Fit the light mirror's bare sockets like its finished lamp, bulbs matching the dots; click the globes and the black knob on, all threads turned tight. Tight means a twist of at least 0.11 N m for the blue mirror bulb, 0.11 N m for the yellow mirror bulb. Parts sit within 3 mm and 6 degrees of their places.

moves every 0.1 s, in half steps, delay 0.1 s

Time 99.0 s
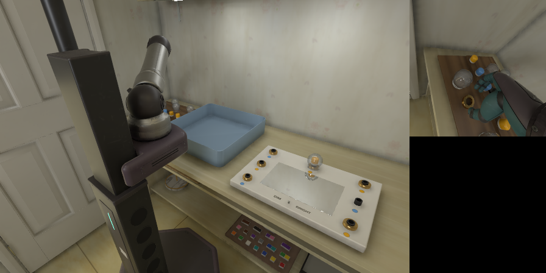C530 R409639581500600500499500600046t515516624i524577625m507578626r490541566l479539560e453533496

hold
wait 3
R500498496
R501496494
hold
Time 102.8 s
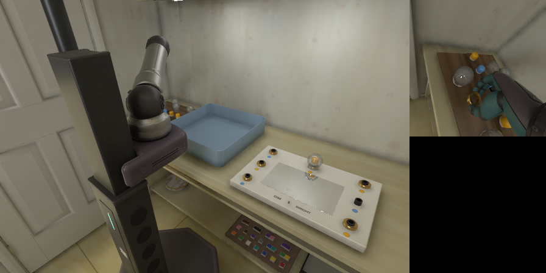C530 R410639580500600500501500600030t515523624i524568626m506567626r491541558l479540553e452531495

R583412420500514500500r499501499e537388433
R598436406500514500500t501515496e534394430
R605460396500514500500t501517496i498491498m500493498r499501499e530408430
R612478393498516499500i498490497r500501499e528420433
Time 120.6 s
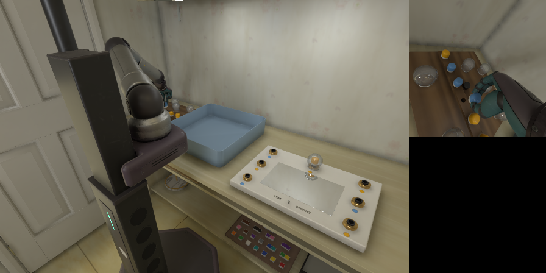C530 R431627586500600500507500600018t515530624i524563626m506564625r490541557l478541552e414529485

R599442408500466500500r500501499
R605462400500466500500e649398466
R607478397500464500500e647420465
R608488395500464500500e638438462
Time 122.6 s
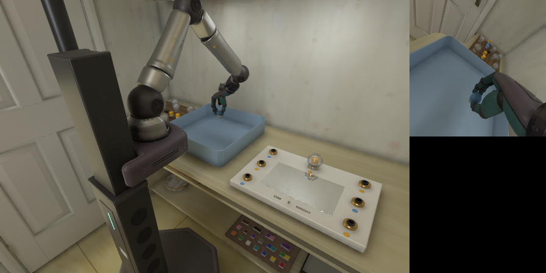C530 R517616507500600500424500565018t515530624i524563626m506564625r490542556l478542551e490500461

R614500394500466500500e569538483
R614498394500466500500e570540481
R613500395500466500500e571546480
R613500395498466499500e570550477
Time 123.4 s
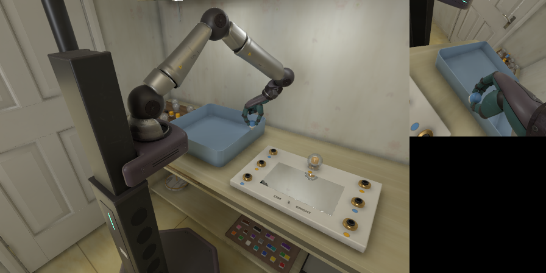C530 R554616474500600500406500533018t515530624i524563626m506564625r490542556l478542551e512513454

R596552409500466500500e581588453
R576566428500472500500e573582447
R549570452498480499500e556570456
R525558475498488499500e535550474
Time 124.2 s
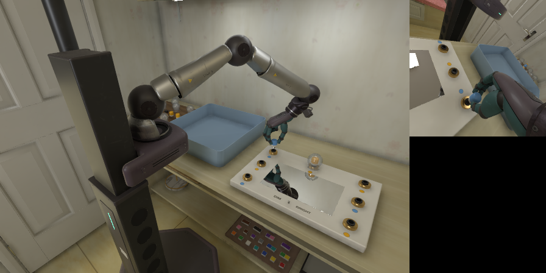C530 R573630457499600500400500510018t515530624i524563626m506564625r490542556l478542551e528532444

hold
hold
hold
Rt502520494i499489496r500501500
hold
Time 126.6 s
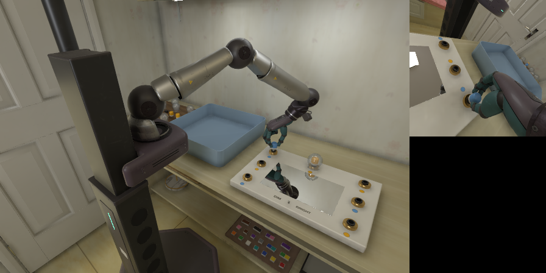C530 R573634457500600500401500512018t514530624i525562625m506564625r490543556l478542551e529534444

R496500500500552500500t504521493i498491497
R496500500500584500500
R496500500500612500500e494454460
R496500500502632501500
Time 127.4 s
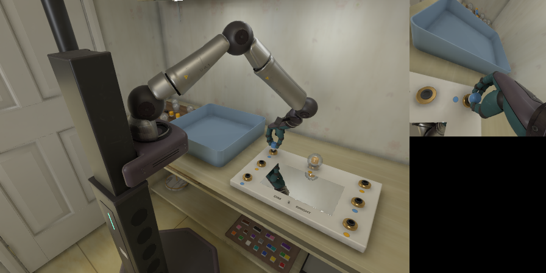C530 R573634457500600500471500596018t515530624i524562625m506563624r490543556l478542551e525518433

R498500504500646500500e452428487
R499500502500642500500
R499500502501636498500
R497500501500626500500e459458512
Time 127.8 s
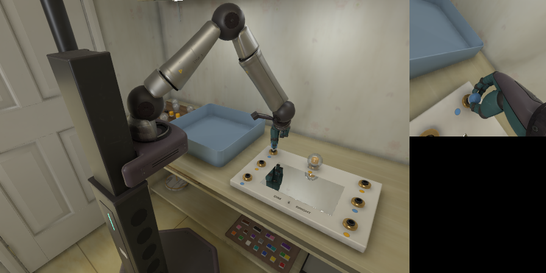C530 R573634457500600500547499588018t516528625i524561625m506561624r490543556l478542551e518508431

R494502499499614502500m499494498e453474565
R496500500499604502500
R496500500499606502500
R497500501500614500500
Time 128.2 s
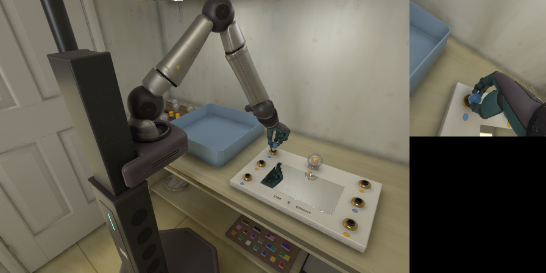C530 R573634457499600500586500552018t514529624i524561625m506562624r490543556l478542551e512505438

R497502501498624499500
R497500501498632499500
R498500504498638499500e407566647
R499500502498642499500e450554591
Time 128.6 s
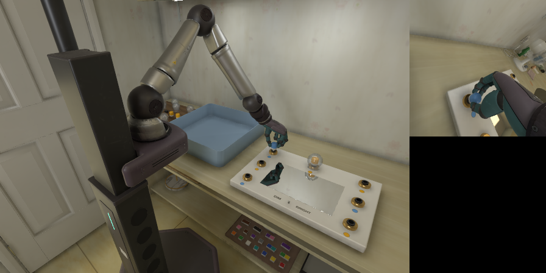C530 R573634457498600501599502486017t515530624i524562625m505563625r490543556l478542551e499509464

R499500502497644496500e499540536
R500502500496646498500e546530491
R500502500496646498500e583530457
R500502500496646498500e607536434
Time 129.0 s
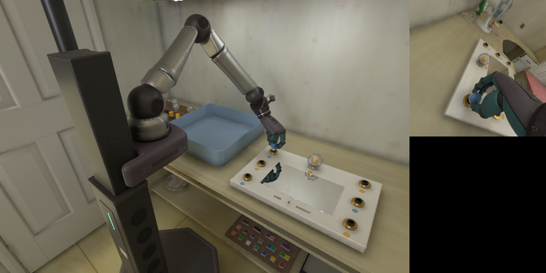C530 R573635457499600501560502420017t515530624i524562625m505563625r490543556l478542551e495515474

R498500499497644501500e624546413
R498500499499644502500e628558401
R499500497499644502500e624568388
R499500497499646502500e617578375
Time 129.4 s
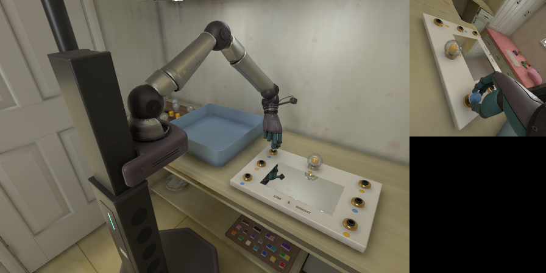C530 R573635457500600500485500401017t515531624i525563625m505563625r490543556l478542551e512521462

R499500497502646501500e605578364
R497500496502646501500e590576358
R497500496502646501500e575572347
R497502496501646503500e558566340
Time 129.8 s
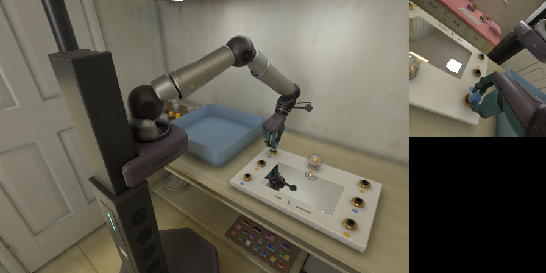C530 R573635457501600500419501441017t516530624i525563625m505563625r490543556l478542551e529532442

R497502496501646503500e540554332
R496502498501646503500e522546320
R496500498502622501500e509534343
R496498498502580501500
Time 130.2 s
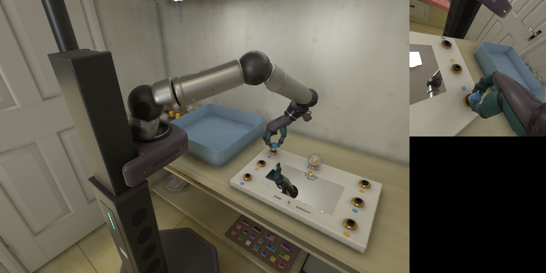C530 R573635457501600499401501516017t515530624i524562625m505563625r490543556l478542551e537541417

R497498501502542501500
R497500501
hold
hold
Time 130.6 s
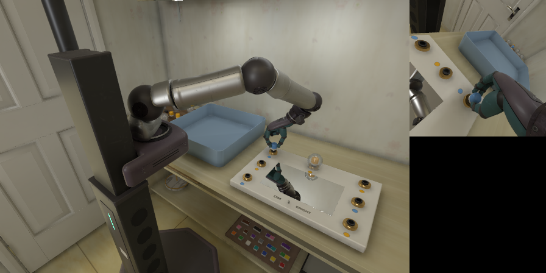C530 R573635457500600500409500541017t515530624i524562625m505563625r490543556l478542551e537543404

hold
R497498501500498500500t502511497i499495498m500496498
R497498501500496500500t500499500i500499500m500499500e502512496
R497498501500486500500t500498500i500502500m500502500
R497498501501472498500t500497500i500504500m500504500
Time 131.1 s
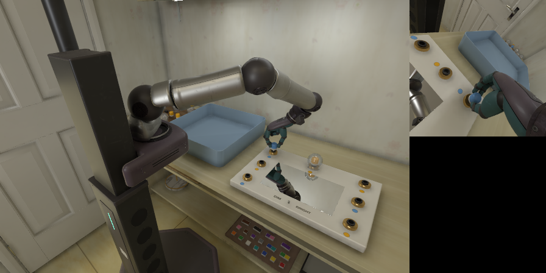C530 R573635457500600500408500540019t515529624i525563625m505563625r490543556l478542551e537544403

R497498501501436498500t500495500i500507500m500507500r500499502l500499501
R497498501501400498500t500495500i499506500r500500504l500500503
R497498501500374500500t500497500m501503500r500499504l500499503
R497498501497362501500r500499503l501498506
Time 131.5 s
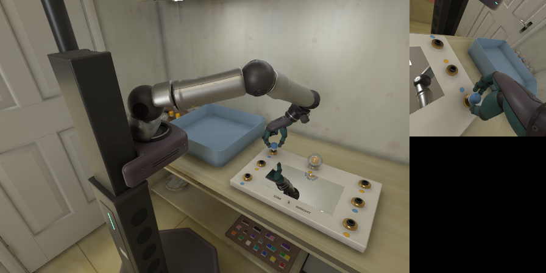C530 R573635457500600501401500513031t515524624i524569625m505570625r490542558l478541553e538546408

R500496500497358501500r500497504
R500496500497354501500t500501500r500498504l500500503
R498496499498354499500l500500502
R498498499498354499500r500500502
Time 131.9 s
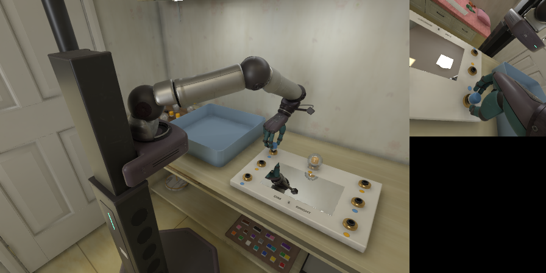C530 R573635457500600501426501433032t515523624i524570625m506570625r490540564l478539558e537543422

R498496499498354499500r500500502
R498496499498354499500
R497496501498354499500
R497498501498356499500
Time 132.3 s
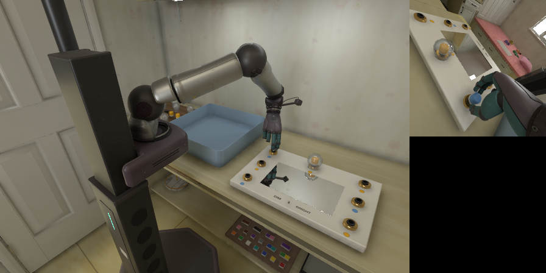C530 R573635457500600501487501401032t515524624i524570625m506570625r490540566l478539559e535535422

R497498501500356500500
R497498501499356502500
R496498500500356500500
R496498500500354500500e468448421
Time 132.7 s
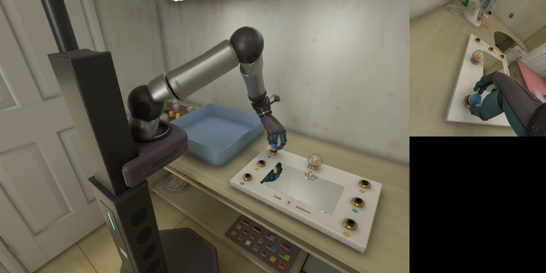C530 R574635457500600501562501422032t515524624i524570625m506570625r490540566l478539559e530523416

R493498501500354500500
R493498501500356500500e469470407
R494498499501356498500
R495498497501356498500
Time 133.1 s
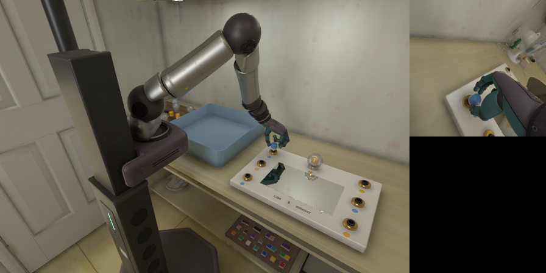C530 R574635457499600500600501491032t515524624i524570625m506570625r490540566l478539559e525516403

R496498495501356498500
R497498496503356499500
R499498497503356499500
R498498495502356501500e520520518
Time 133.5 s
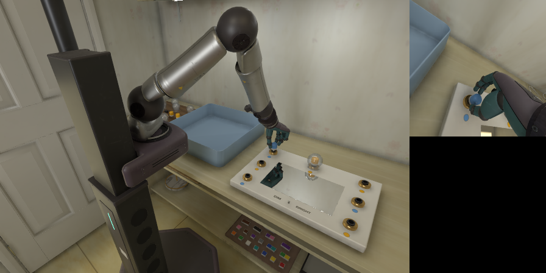C530 R573635458500600500569500572032t515524624i524570625m506570625r490540566l478539559e521513395

R499498493500356500500
R499498493500356500500
R501498494500356500500
R501498494499356502500
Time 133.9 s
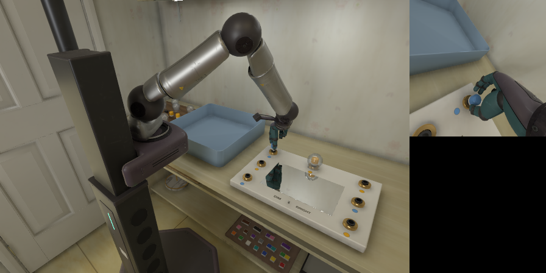C530 R573635458501600500507500600032t515524624i524570625m506570625r490540566l478539559e525517398

R503498495499356502500
R502498496499356502500
R504498497499356502500
R503498499500356500500
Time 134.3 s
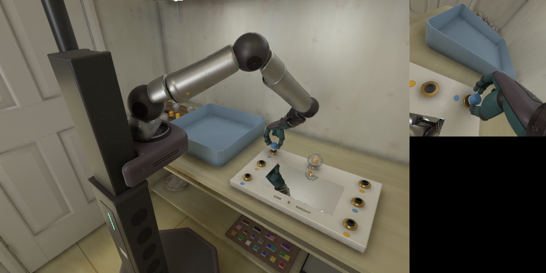C530 R573635457500600500433500574032t515524624i524570625m506570625r490540566l478539559e532529406

R502498501500356500500
R501498503500360500500
R502498505497380501500
R502498505497402501500
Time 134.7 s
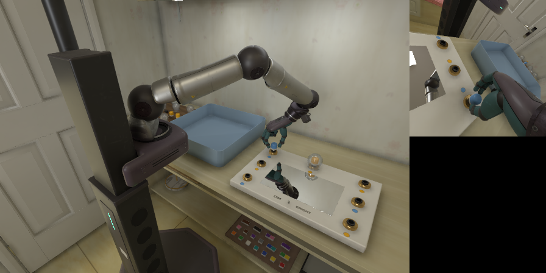C530 R573635456500600501400500504032t515524624i524570625m506570625r490540566l478539559e536538420

R500498504498420499500e498508533
R499498502500428500500e509528487
R499498502500448500500e514536467
R502498501500470500500
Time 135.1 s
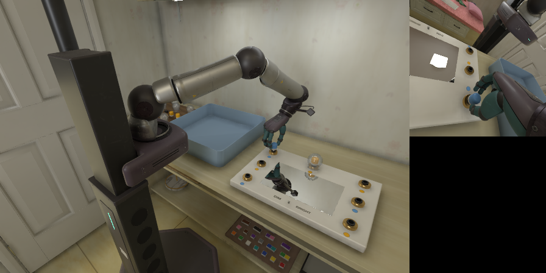C530 R573635457500600500411500454032t515524624i524570625m506570625r490540566l478539559e536540426

hold
hold
hold
R498498499
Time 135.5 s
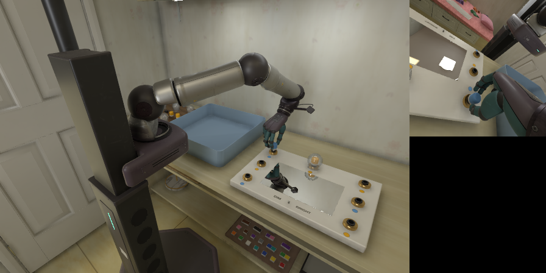C530 R573635457499600500418500443032t515524624i524570625m506570625r490540566l478539559e537543423

Rt500504500i500497500m500497500
Rt500505500i500491500m500491500
R496500498t500505500i500496500m500496500
R496500498500502500500t500505500i500496500m500496500
Rt501503499i500499500m500499500
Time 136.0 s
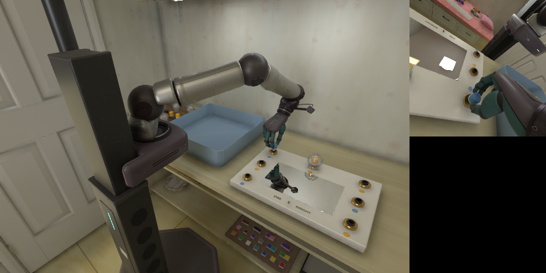C530 R573635457500600500418500443022t515527625i524564625m506565625r490540566l478539559e537543423

R496500498500504500500t501513496i499494498m500494498r500501498l501500499
R496500498500506500500t502522492i498490497m499490496r500500497l501500497
R496498498500522500500t503526490i498488496m499489495r500500497
R496498498500544500500r500500497l501500497
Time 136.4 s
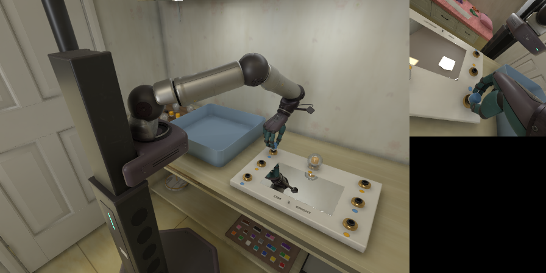C530 R573635457500600500416500445018t515529624i523563625m506563625r490540564l479539557e537544422

R496498500500576500500t503526490m500489495r500500497
R496498500500606500500t503526491r500500497l500500498
R496498500500628500500r500500497l500500498
R496498500500638500500e494488399
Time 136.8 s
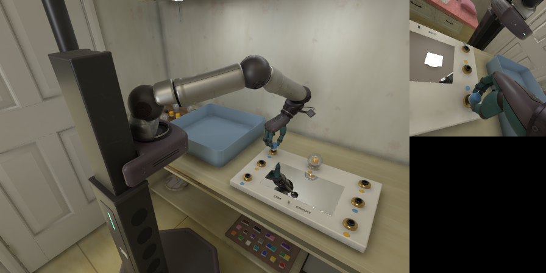C530 R573635457500600500403500476018t515530624i523562625m506562624r490540561l479539555e538545418

R496498500500644500500r500501497l500501498
R497498501502644501500
R496498503502646501500
R496498503502646501500r499501499l500501499
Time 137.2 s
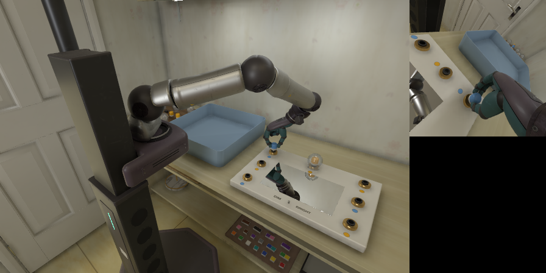C530 R573635457501600500413501549018t514529624i523562625m506563624r490540557l479540553e536541402

R496498503502646501500
R496498503502644501500
R499498502502644501500r500502499l500501499
R499498502502644501500
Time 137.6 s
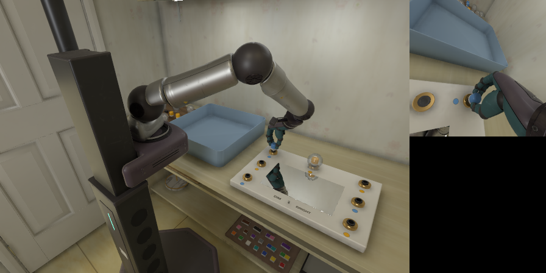C530 R573635457500600499483501599018t514529624i523562625m506562624r490541557l478541552e527527387

R499498502501644498500
R499498502501644498500
R499498502501644498500
R500500500501644498500e477426649
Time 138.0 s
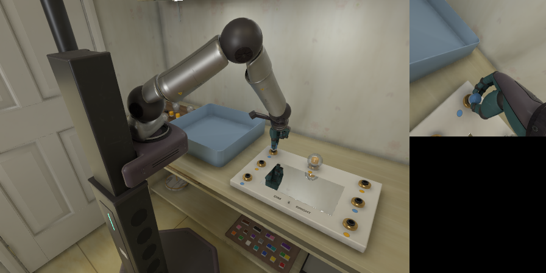C530 R573635457499600500558501582018t513529624i523561624m506562624r490543556l478542551e522514395

R500498500499642497500e475440674
R501498498498638499500
R501498498496634498500t507527490i499491497e471478664
R501498498496632498500
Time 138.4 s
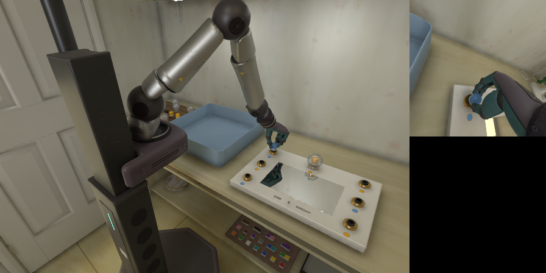C530 R573635457499600501598501518018t512529624i523561624m506562624r490543556l478542551e518506421

R501498498496632498500
R499498497498636499500
R498498499499640502500
R496498498499642502500
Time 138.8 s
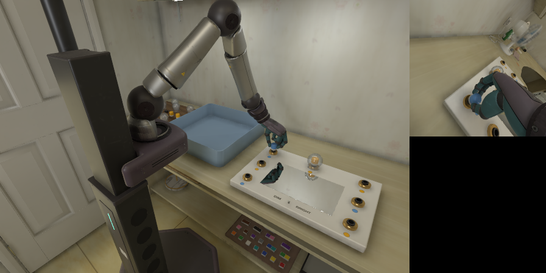C530 R574635457501600501585500448018t513528624i524560624m506562624r490543556l478542551e518509435

R496498498499644502500
R496498500499644502500t507528490m499490496
R496500500499644502500
R496500500499642502500
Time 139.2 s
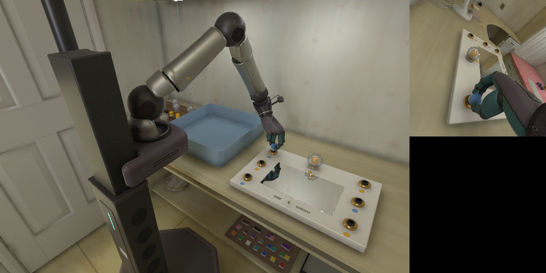C530 R573635457501600500523500403017t514529624i524561625m506562624r490543556l478542551e524520440

R496500498501642503500
R497500501502642501500e554588461
R498500499502644501500e557590431
R496500498501644503500e556592403
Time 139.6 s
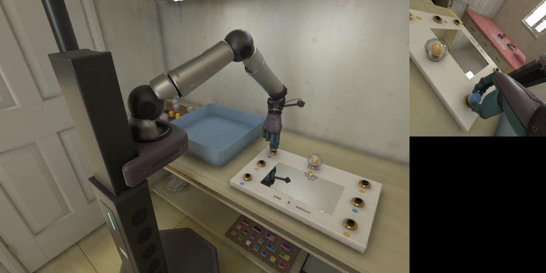C530 R573635457501600500457500410017t515530624i524562625m505562624r490543556l478542551e529529439

R496500498501644503500e549590378
R496500498501644503500e540590358
R496500498501644503500e524580344
R496500498501644503500t503526490i498489496e507576330
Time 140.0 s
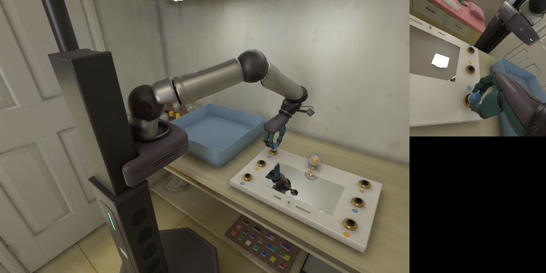C530 R573636457501600500406501466017t516529624i524562625m505562624r490543556l478542551e537543421

R496498498502626501500e496556349
R496498498502584501500
R497498501
hold
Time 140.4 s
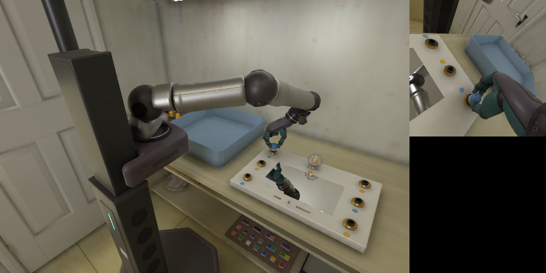C530 R573636457500600500406500533017t514529624i524561624m505562625r490543556l478542551e538552399

hold
R497498501500504500500
R496498500500502500500
hold
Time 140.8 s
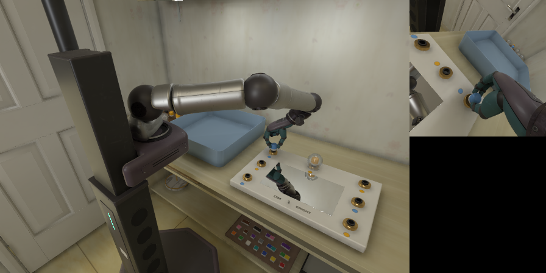C530 R573636457500600500409500540017t515529624i524562625m505562625r490543556l478542551e537553396

hold
R497498501500498500500t502515496i499494499m500494498
R499498502500496500500t500501500i500499500m500499500
R499498502500486500500t500498500i500502500m500502500
R499498502501472498500t500497500i500504500m500504500
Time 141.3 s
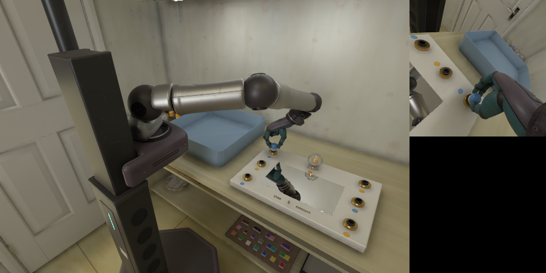C530 R573635457499600500408500540020t514528625i524562625m505562625r490543556l478542551e537553396

R500500500501436498500t500495500i500507500m500507500r500499502l500499501
R498500499501400498500r500498504l500498504
R497498501500374500500t500498500m501504500r500499503l501497504
R497498501500362500500r500499506l501499505
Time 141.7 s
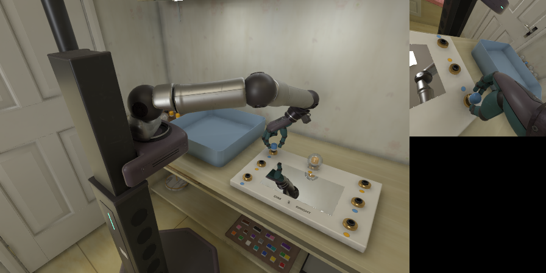C530 R573636457500600501400500504031t514523625i524569625m505569625r490541559l478540553e539554403

R497496501497358501500
R497496501497354501500t501500500r500500504l500500503
R500496500498354499500r500500502
R500496500498354499500r500500502l500500502
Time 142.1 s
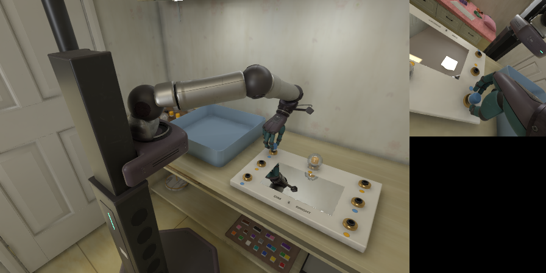C530 R573636457500600501433501425032t515523624i524570625m506570625r490541564l478539558e539549417

R498496499498354499500
R497496501498354499500l501500501
R497498501498354499500e483438468
R498498499498356499500
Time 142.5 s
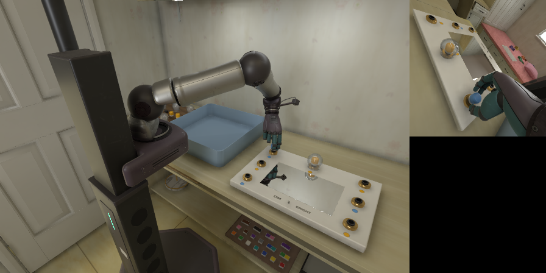C530 R573635457500600501498501400032t515523624i524570625m506570625r490541566l479539560e537541417

R497498501498356499500
R496498500500356500500
R495498502500356500500e470446417
R494498499500356500500
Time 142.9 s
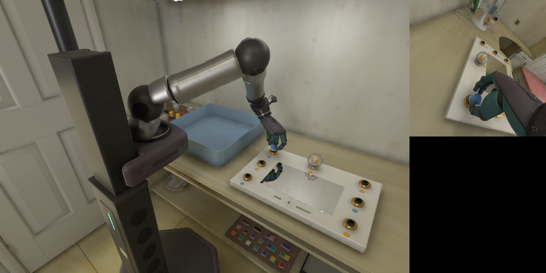C530 R574636457500600501570500428032t515523624i524570625m506570625r490541566l479539560e534531409

R494498499500354500500e462460399
R494498499500354500500
R496498500501354498500e459470409
R496498498501358498500
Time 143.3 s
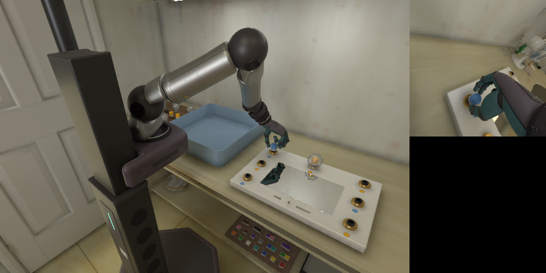C530 R573636457499600500600501501032t515523624i524570625m506570625r490541566l479539560e528524394

R495498497501366498500e468454484
R497498496503376499500
R503494499504380497500
R506490501504374497500
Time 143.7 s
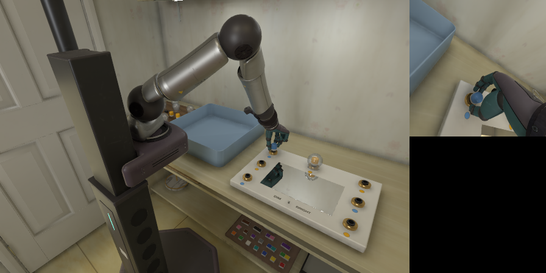C530 R572636457499600499568501574032t515523624i524570625m506570625r490541566l479539560e522514394

R504490500503366499500
R497494496502358501500
R495498493499356502500
R495498493498356504500e544568552
